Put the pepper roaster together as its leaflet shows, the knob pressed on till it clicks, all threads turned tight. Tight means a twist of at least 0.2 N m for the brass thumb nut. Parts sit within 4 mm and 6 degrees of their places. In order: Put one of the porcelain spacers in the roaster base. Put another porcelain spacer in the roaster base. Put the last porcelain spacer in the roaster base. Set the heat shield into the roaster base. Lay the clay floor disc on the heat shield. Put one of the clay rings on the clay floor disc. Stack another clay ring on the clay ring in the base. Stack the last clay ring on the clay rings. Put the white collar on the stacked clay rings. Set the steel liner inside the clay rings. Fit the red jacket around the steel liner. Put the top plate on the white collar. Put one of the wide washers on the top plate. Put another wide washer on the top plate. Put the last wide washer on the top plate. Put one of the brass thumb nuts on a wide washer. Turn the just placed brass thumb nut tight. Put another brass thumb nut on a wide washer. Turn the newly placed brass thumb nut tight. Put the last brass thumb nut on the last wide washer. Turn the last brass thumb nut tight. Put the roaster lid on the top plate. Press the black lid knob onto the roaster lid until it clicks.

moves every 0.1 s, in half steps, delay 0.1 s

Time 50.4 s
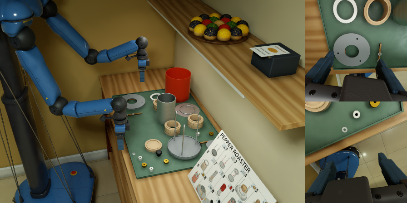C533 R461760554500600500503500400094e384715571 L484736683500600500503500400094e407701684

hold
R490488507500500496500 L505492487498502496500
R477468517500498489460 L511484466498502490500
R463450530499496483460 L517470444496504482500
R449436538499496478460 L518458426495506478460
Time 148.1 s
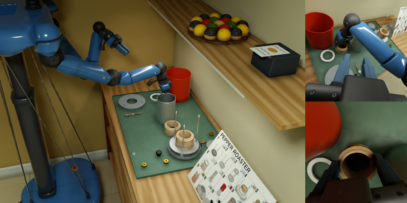C533 R524769674520598506526500403079e443708631 L462696686575555462463487408028e389738703

R535402485501502497500
R540402482
R545404482
R548408479502502499500
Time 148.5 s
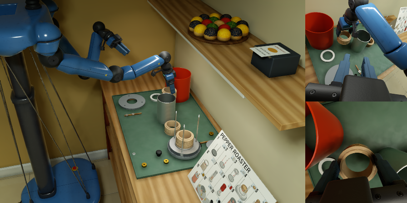C533 R531749671521598506525501403079e449700630 L462696685575555462463487408028e389738703

R542420471
R534436459501502497500
R529456437
R524472417499502498500
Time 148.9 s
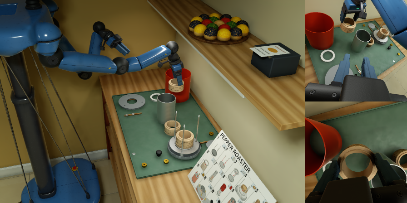C533 R540731665522597507524501403079e456688628 L462696686575555462463487408028e389738703

R522486403497502499500
R522496396497502499500
R519502395497502499500
R517506396497504499500
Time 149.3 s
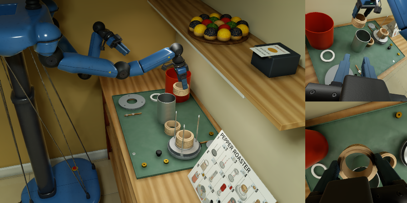C533 R546728644523597505523500403079e458691618 L462696685575555462463487408028e389738703

R515514397499504498500
R514522399498502496500
R511530401498502496500
R508532400498502496500
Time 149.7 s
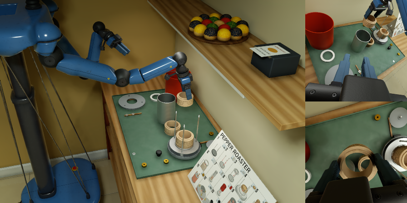C533 R550732621524597504521499402079e459696606 L462696685575555462463487408028e389738703

R504532400
R499528400
R495524399498498501500
R488522400497496503500
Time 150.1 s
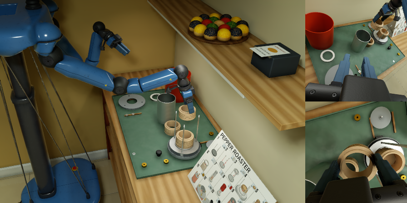C533 R551739599526597503520498402079e458701595 L462696685575555462463487408028e389738703

R483518407498496505500
R482514416501496506500
R484514435502494505500
R489512455504494505500
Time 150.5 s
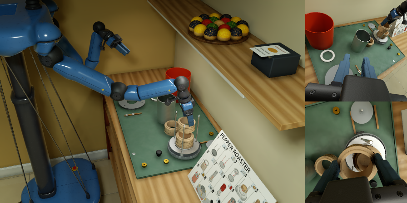C533 R548744578522597503523498403079e457702584 L462696685575555462463487408028e389738703

R494506476
hold
hold
hold
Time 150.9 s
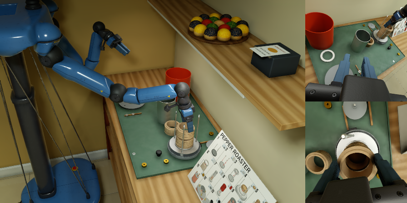C533 R546746571520598506526500403079e457701580 L462696685575555462463487408028e389738703

hold
R498498501
R498502501
R499504503
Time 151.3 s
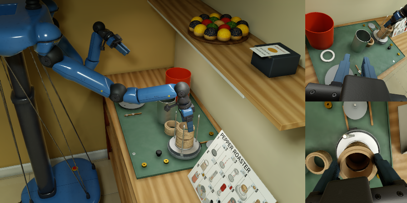C533 R546746572520598506526500403079e456701580 L462696685575555462463487408028e389738703

R499506503499498503500
R498506501
R500506500500500500500
R500506500
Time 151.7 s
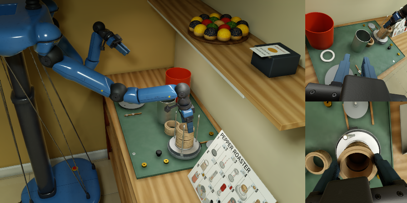C533 R546748572519598506527500404079e457701580 L462696685575555462463487408028e389738703

R497502499
R497500499
hold
hold
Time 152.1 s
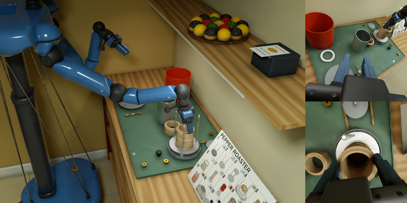C533 R546749572519598506527500404079e457701580 L462696685575555462463487408028e389738703

hold
R498502501500500500510
R498502501500500500507
hold
R500500500
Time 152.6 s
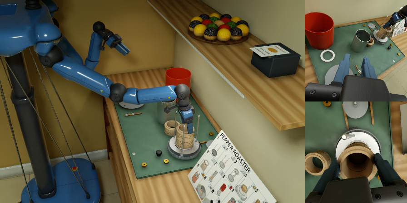C533 R546749572519598505527500404085e456702580 L462696685575555462463487408028e389738703

R501490502
R502476504
R501468517500494500500
R496470535500488500500
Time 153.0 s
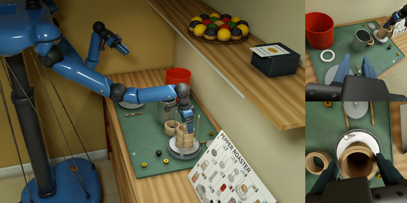C533 R547747572519598505527500404086e457701581 L462696685575555462463487408028e389738703

R488478558499480498505
R482490578499472498500
R477502587500466500500
R475512586500466500500
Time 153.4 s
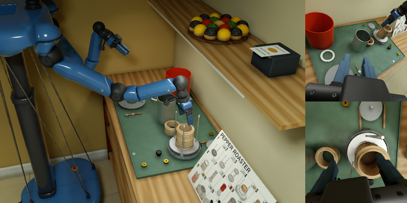C533 R544742584519598508541499409086e456704586 L462696685575555462463487408028e389738703

R471528577500468500500
R468546565500466500500
R466560557501466502500
R464566551501468502500
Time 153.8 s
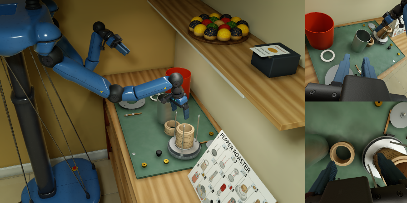C533 R538749601517598512563499422091e451711593 L462696686575555462463487408028e389738703

R469562542502472499500
R476548530502478499500
R484528518501486502500
R492512508
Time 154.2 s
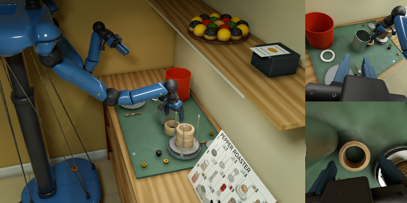C533 R532762611513598516578500438091e445718596 L462696686575555462463487408028e389738703

hold
hold
R500498500
R501510502
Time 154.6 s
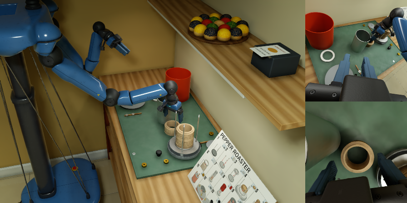C533 R531764612512598516580500440091e445719597 L462696685575555462463487408028e389738703

R505532506501500497500
R505544506
R504546505
R503532501
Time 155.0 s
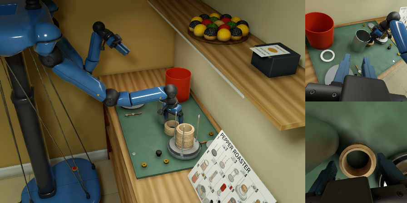C533 R532771613513598517580500440091e444719597 L462696685575555462463487408028e389738703

R500514500
hold
hold
R500498500500502500480
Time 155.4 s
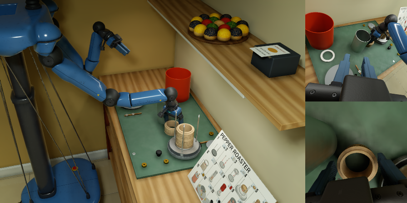C533 R532774613513598517580500440091e444719597 L462696685575555462463487408028e389738703

hold
R500500500500500500500
hold
hold
